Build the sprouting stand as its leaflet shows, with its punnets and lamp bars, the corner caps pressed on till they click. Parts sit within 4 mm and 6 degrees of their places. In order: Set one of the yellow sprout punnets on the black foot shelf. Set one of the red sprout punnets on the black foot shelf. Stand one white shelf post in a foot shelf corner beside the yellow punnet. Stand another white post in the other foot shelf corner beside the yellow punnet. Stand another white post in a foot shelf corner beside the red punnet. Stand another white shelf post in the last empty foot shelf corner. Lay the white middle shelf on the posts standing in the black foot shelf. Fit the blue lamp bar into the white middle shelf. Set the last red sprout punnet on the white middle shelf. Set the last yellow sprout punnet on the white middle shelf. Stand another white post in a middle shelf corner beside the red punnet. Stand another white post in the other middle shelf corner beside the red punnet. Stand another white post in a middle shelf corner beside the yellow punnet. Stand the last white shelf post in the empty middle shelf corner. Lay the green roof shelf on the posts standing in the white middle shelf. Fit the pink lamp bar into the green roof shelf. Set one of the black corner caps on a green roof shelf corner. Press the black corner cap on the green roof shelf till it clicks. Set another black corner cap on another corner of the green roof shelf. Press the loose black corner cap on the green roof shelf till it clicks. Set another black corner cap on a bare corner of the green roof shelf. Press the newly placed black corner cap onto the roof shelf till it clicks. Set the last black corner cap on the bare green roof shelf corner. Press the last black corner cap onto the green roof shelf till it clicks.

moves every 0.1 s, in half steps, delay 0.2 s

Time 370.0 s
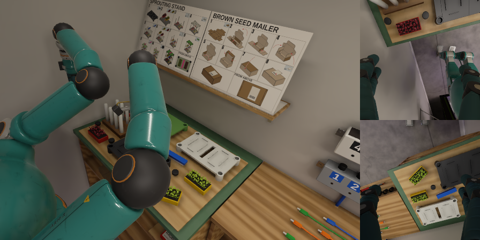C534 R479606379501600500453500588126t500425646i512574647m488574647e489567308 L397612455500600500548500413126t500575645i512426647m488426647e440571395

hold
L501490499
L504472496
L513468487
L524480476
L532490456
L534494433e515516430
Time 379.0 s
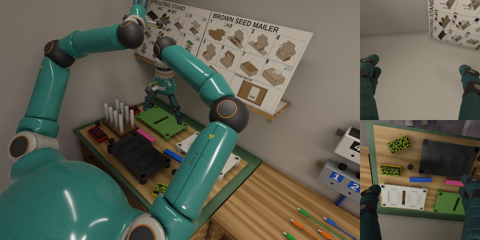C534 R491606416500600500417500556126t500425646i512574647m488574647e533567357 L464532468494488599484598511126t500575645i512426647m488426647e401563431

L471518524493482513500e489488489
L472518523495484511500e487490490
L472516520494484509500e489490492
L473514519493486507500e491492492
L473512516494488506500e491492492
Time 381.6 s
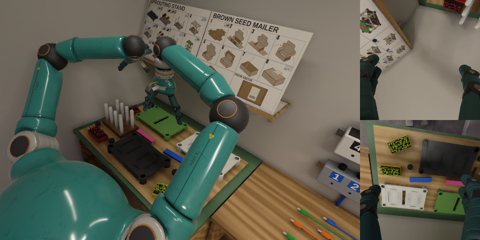C534 R491606416500600500417500556126t500425646i512574647m488574647e533567357 L456588476487559580417537459126t500575645i512426647m488426647e392572438

L493600421430562535500e479544524
L487586415433564529500e479542522
L483566417439562522500e478542520
L480550420445558516500e479538516
L478536428452552512500e480532512
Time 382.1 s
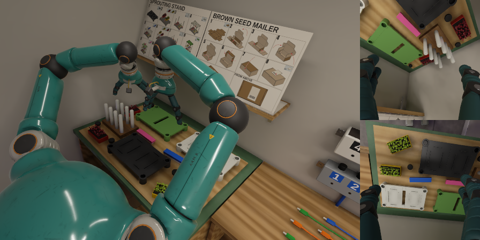C534 R491606416500600500417500556126t500425646i512574647m488574647e533567357 L455614454498594534400496506126t500575645i512426647m488426647e387584444

L479524438460544506500e483526509
L484514454469532503500e486520506
L488510466479522502500
L494506483489512500500
L497500494
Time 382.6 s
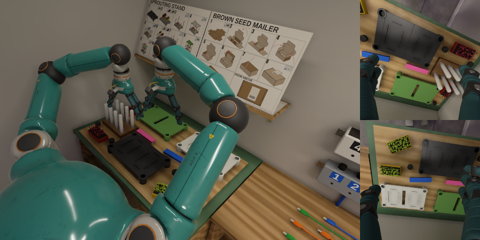C534 R491606416500600500417500556126t500425646i512574647m488574647e533568357 L450621438500600502410499543126t500575645i512426647m488426647e382590446

L499500499
L500500500500500500500
hold
R503502500500498500500 L501502504500498500500t500495500i500505500m500505500
R515508496500490500500 L504506513500490500500t500488500i500512500m500512500e497494497
R532516492500482500500 L510510524501482499500t500488500i500512500m500512500e499490496
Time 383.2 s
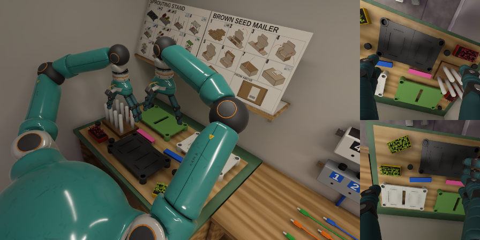C534 R491606416500600500417500555126t500425646i512574647m488574647e533568357 L450621437500600500411500545126t500575645i512426647m488426647e382591446

R548524491500472500500 L516514535503472497500t500490500i500511500m500511500e501496499
R558530489500466500500 L519518544501466496500t500493500i500511500m500511500e506504503
R561532486500464500500 L519520549501464496500t500494500i500511500m500511500
R561532486500464500500 L519520549501464496500t500495500i500511500m500511500
R561534486500462500500 L520520548501464496500t500494500i500511500m500511500
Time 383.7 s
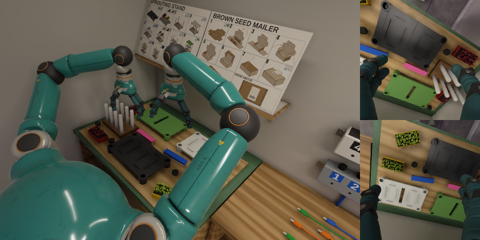C534 R503612414500600501406500535126t500425646i512574647m488574647e544573353 L453625446502600501403502523099t500560646i512443647m488443647e382591446

R561532486500462500500 L520520548503464494500t500493500i500504500m500504500
R563532486500462500500e538526473 L519522549503462494500t500492500i500504500m500504500
R562532488500464500500e535524470 L519520546501462496500t500491500i500503500m500503500
R561532486500464500500e532526473 L519520546501464496500t500499500i500504500m500504500
R561532486499464499500e531528474 L520520548501464496500t500485499i500516499m500516499
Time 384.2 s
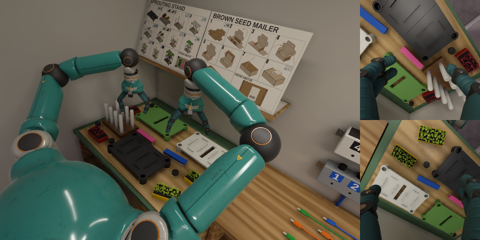C534 R519621410500600501400500500126t500425646i512574647m488574647e556581346 L458630460505600504401506489079t500550646i512454647m488454647e386593448

R562532485499462499500e529528473 L519520549500464494500t500498500i500501500m500501500
R561532486500462500500e528526471 L515520548501464493500i500501500m500501500
R562534488500462500500e525524471 L512522548501464493500t500504500i500493500m500493500
R562532488500464500500 L511520547500464494500
R562534485500464500500 L508522547500462494500
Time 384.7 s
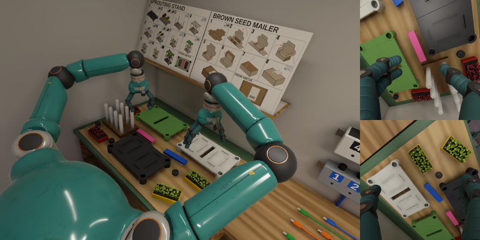C534 R536630407500600500406500466126t500425646i512574647m488574647e563588338 L463636473508599506411510456066t500544646i512460647m488460647e389596449

R561532486500462500500 L505520544500464494500
R559530488500462500500 L502518544500464494500
R558528489500466500500 L498520545498464493500
R547524489500472500500 L495520545500464492500
R532518492500480500500 L491520544498464493500
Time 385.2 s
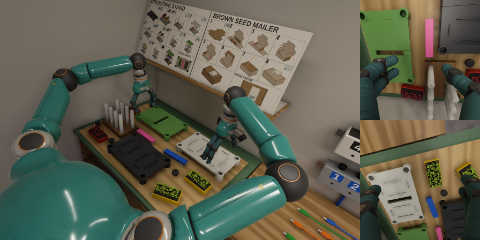C534 R552638403500600500423500436126t500425646i512574647m488574647e569595331 L464641485511599509432514428071t500545646i512457647m488457647e392599451

R514508497 L488520544498464493500
R504502499 L487522545498464493500
R500500500501500499500 L482520544498464493500
L479520541498464493500
L478520543497464492500
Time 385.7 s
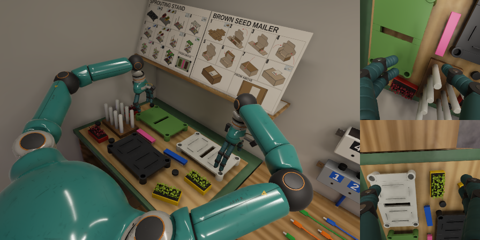C534 R558641402500600500431500428126t500425646i512574647m488574647e570597330 L461647498514598511460516410071t500545646i512457647m488457647e391603451

L477520541497464492500
L471520541497464492500
L468520541497464492500
L468522541497464492500
L469520540497464492500
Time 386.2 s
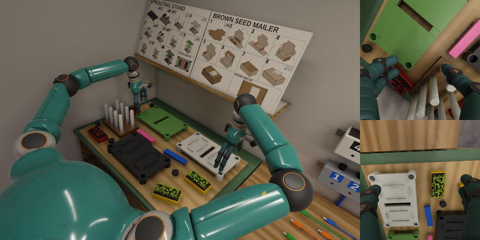C534 R558641402500600500431500428126t500425646i512574647m488574647e570597329 L454652509517598514494515401071t500545646i512457647m488457647e389606452

L468520541497464492500e493506502
L468520541497464492500e497506503
R500500500 L468520541494464492500e500508500
Re499496499 L468524541494464492500
L469518543496466490500
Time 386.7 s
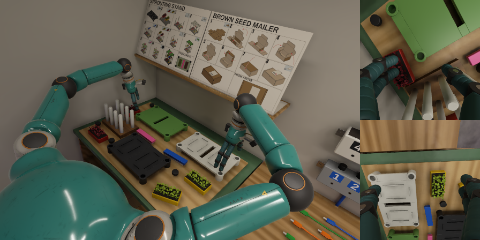C534 R558642402500600500431500428126t500425646i512574647m488574647e570597330 L445658520520597517529511405071t500545646i512457647m488457647e388609452

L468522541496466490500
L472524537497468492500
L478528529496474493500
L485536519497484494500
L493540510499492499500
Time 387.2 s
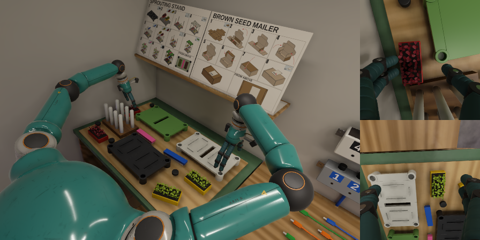C534 R558641402500600500431500428126t500425646i512574647m488574647e570596329 L436664530523595519557503418071t500545646i512457647m488457647e390613453

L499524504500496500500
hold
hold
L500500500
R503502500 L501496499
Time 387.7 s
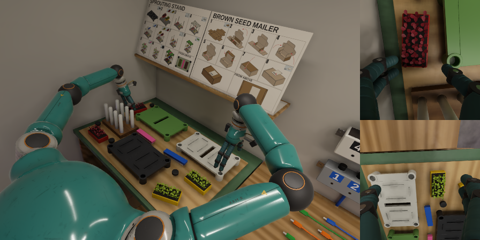C534 R558641402500600500431500428126t500425646i512574647m488574647e570596329 L435670532523595519562501422071t500545646i512457647m488457647e391616453

R513514493500504500500 L506482491501504501500
R525526483500508500500 L515468479500508503500
R539540471500510500500 L533476454500514506500
R549550467500514500500 L550490431502520507500
R552556464500516500500 L558498417503524508500e474480495
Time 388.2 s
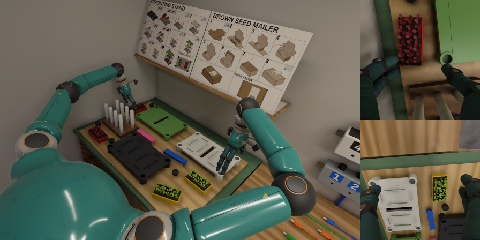C534 R563646399500600500428500431126t500425646i512574647m488574647e571598325 L439665527522596518557502418071t500545646i512457647m488457647e388613453

R549552467500514500500 L562500413503526508500
R538540475500510500500 L564502411502526510500
R525528483500508500500 L565504410500528508500
R513512493 L564502411500528508500
L562502413500526508500e525488502
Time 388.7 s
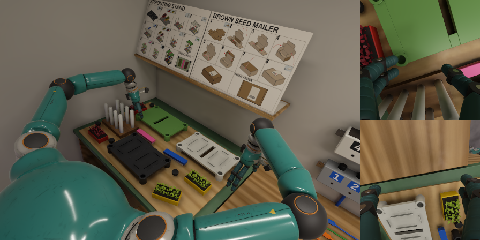C534 R574658391500600500420500440126t500425646i512574647m488574647e574603317 L456666504518597516536509407071t500545646i512457647m488457647e385610452

L564502411500526508500
R500500500 L565502410500528508500
L565502410500528508500
L564502411500528508500
L564502411499528507500e562496499
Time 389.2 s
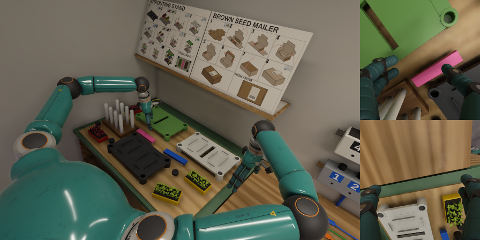C534 R575659391500600500420500440126t500425646i512574647m488574647e574603316 L474666481514598513510511401071t500545646i512457647m488457647e395608453

L564502411499528507500e564490495
L564502411499526507500
L565502413499526507500
L564502411497528509500
L564502411499528507500
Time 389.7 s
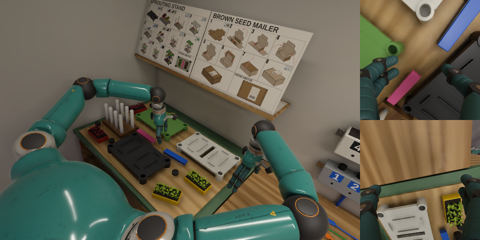C534 R575659391500600500420500440126t500425646i512574647m488574647e574603316 L492667457510599509484510402071t500545646i512457647m488457647e413607451

L564502411497528506500e577498475
L564502411497528506500e582496468
L565502413497528506500e581498462
L565504410497528506500
L564502411497526506500
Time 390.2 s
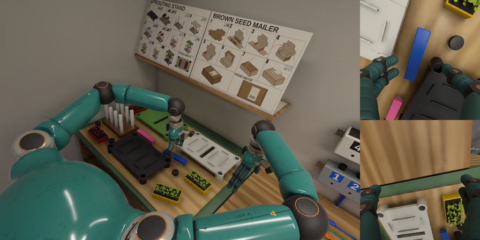C534 R575659391500600500420500440126t500425646i512574647m488574647e574603316 L510667433505600505458506409071t500545646i512457647m488457647e435607444

L564502411497526506500
L562502416497526506500
L557504421497526503500
L543506441497518503500
L526508464499512501500
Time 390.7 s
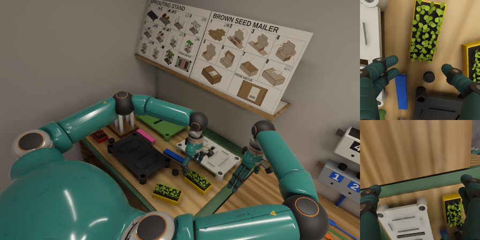C534 R575659391500600500420500440126t500425646i512574647m488574647e574603316 L527668410500600502437501422071t500545646i512457647m488457647e456609429

L513506484
hold
hold
L500502500
L504516501499500499500e500500500
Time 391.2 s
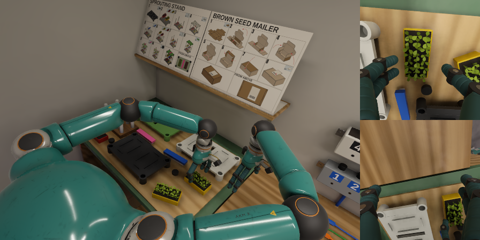C534 R575659391500600500420500440126t500425646i512574647m488574647e574603316 L531669405500600501433501426071t500545646i512457647m488457647e460611424

L509530506497500497500e501512501
L509538506
L504542501t500496500i500504500m500504500
L503540500i500505500m500505500
L500532500t500495500i500505500m500505500
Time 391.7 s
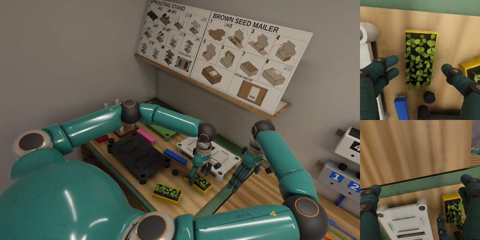C534 R575659391500600500420500440126t500425646i512574647m488574647e574603316 L532677406501600500433500426070t500544646i512457647m488457647e460614424

L500518500t500495500i500505500m500505500
Lt500495500i500505500m500505500
Lt500495500i500505500m500505500
Lt500495500i500505500m500505500
Lt500495500i500505500m500505500
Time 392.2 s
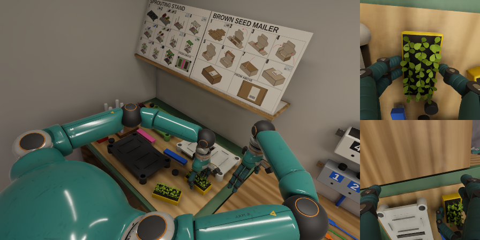C534 R575659391500600500420500440126t500425646i512574647m488574647e574603316 L532681406501600500433501426055t500537646i512464647m488464647e460617424

Lt500499500i500501500m500501500
Lt500495499i500503500m500503500
L500498500t500492498i500505499m500505499
L500478500t500490498i500507499m500507499
L499456501
L492450503500506500500t500490498i500508498m500508498
L482458507500514500500
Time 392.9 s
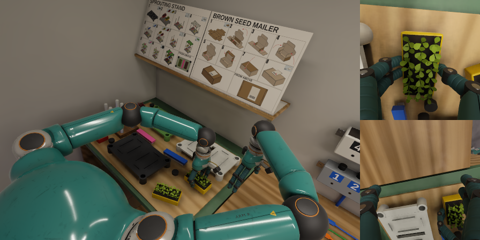C534 R575659391500600500420500440126t500425646i512574647m488574647e574603316 L532677406501600500433501426052t500535646i512466647m488466647e460615424

L468472513500524500500i500508499m500508499e474478527
L458484518500532500500e467484534
L455490520500536500500e461492537
L455492520499538501500e459496536
L452492520499538501500e462496533
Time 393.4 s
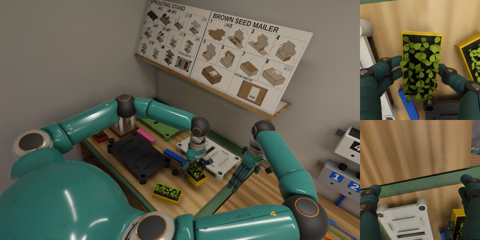C534 R575659391500600500420500440126t500425646i512574647m488574647e574603316 L524670409502600500418501443051t500535646i512466647m488466647e452610432

L454492519500536500500e461496532
L454492519500536500500e461494529
L454494519500538500500
L454490519500538500500
L454490519501536501500
